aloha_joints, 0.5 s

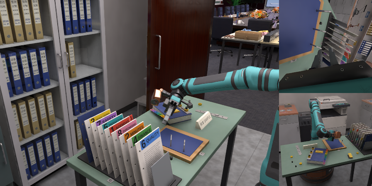R joints -8 -5 117 59 93 -50, 498 256 119, -36 81 -46, -54 23 81, 22. Base. Camera -248 1011 695, 72 -58 -38, -62 -78 0
[-0.143, -0.088, 2.039, 1.027, 1.617, -0.876, 0.20, 0.000, 0.000, 0.000]

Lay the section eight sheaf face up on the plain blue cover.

[-0.282, -0.110, 2.047, 1.201, 1.485, -1.232, 0.20, 0.000, 0.000, 0.000]
